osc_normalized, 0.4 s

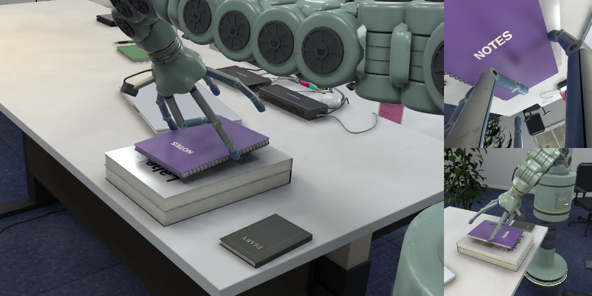R 398 -573 104, -34 -43 -84, -51 -67 55, 134, tips 0 20 176, 81 -26 195, 59 81 192, -59 81 192, -82 -27 195. Camera 262 475 547, 10 -90 -41, -99 -13 4

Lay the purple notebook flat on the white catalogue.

[0.023, 0.013, -0.103, -0.001, 0.006, -0.014, -0.47, 0.000, 0.000, 0.000, 0.000, 0.000, 0.000, 0.000, 0.000, 0.000, 0.000, 0.000, 0.000, 0.000, 0.000, 0.000]
